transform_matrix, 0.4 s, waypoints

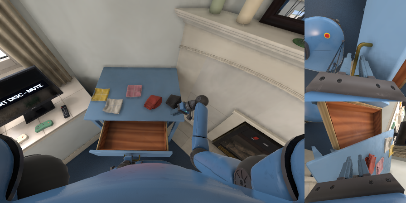R 485 -152 256, 1 67 -74, 1 74 67, 20. L 200 155 76, 34 0 -94, 94 -1 34, 26. Base. Head 0 56. Camera 101 0 987, 56 0 -83, 0 -100 0
right matrix: -1.000 0.013 0.015 0.485 0.019 0.742 0.670 -0.152 -0.002 0.670 -0.743 0.256; gripper: 0.020
left matrix: 0.006 0.940 0.342 0.200 1.000 -0.007 0.004 0.155 0.006 0.342 -0.940 0.076; gripper: 0.026
base: 0.000 0.000 0.000
head: 0.000 0.981

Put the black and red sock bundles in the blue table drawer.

right matrix: -1.000 -0.025 0.005 0.486 -0.016 0.770 0.637 -0.152 -0.020 0.637 -0.771 0.256; gripper: 0.023
left matrix: -0.005 0.938 0.348 0.188 1.000 0.002 0.007 0.160 0.006 0.348 -0.938 0.122; gripper: 0.031
